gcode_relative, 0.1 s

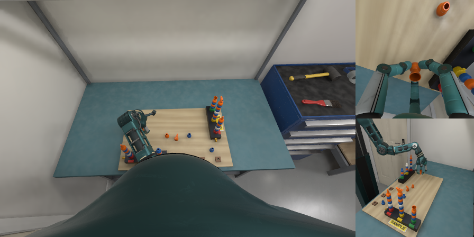R 493 180 96, 1 0 -100, -99 11 -1, 18, tips 0 -16 151, 16 9 151, -15 9 151. Base. Camera 98 -3 867, 51 -3 -86, -5 -100 0

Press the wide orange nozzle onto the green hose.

G91 G1 X-13.4 Y-15.0 Z14.3 A0.0 B0.1 C-1.4 S17.6
